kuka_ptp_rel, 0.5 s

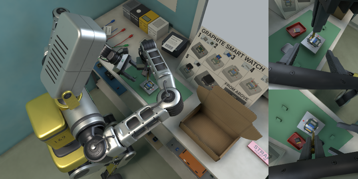R joints 103 5 -99 83 -76 84 17, 429 46 126, 0 0 -100, -86 52 0, 8. L joints 96 67 -113 138 -133 30 -140, 386 96 104, 47 -63 -61, -80 -60 0, 70. Torso joints 303. Base. Camera 90 -458 1017, 22 45 -86, 85 -52 -5

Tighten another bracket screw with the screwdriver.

R: PTP_REL {A1 3.81, A2 -1.34, A3 -4.75, A4 -0.21, A5 4.54, A6 -3.68, A7 56.34}
R: GRIP(0.0)
